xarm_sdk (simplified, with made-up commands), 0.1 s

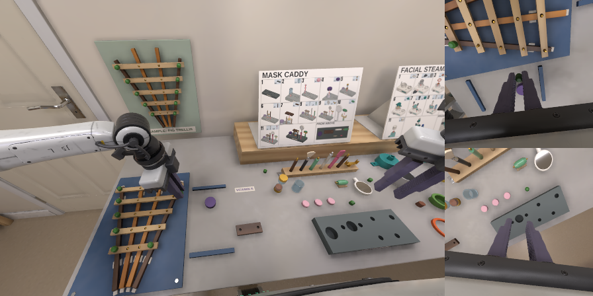R 290 -462 198, 1 0 -100, -62 -79 0, 30. L 409 98 96, -1 -16 -99, 100 -9 1, 14. Base. Head -7 45. Camera 151 -10 542, 70 -9 -71, -13 -99 0
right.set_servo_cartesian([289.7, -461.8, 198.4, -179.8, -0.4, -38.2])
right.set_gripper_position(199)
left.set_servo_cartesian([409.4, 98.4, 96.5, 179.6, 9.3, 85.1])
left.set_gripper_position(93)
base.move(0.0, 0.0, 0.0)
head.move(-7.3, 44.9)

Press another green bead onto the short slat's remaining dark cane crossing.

right.set_servo_cartesian([289.3, -461.8, 198.0, -179.9, -0.4, -38.2])
left.set_servo_cartesian([373.0, 136.3, 92.8, 180.2, 9.1, 85.1])
left.set_gripper_position(0)
base.move(-0.1, 0.0, 0.0)
